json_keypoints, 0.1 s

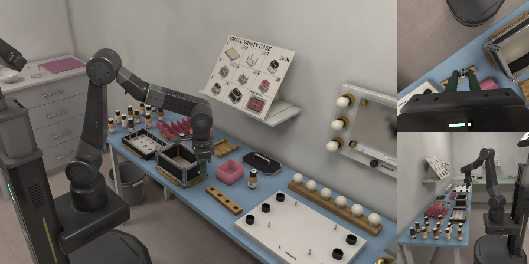R 337 -380 138, 0 0 -100, 51 86 0, 23. Base. Camera -386 -1127 908, 60 63 -50, 73 -69 0
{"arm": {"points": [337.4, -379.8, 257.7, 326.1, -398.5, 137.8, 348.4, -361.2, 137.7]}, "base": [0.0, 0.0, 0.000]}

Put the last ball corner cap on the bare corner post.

{"arm": {"points": [347.9, -328.2, 257.5, 342.8, -336.3, 137.4, 353.1, -319.1, 137.5]}}
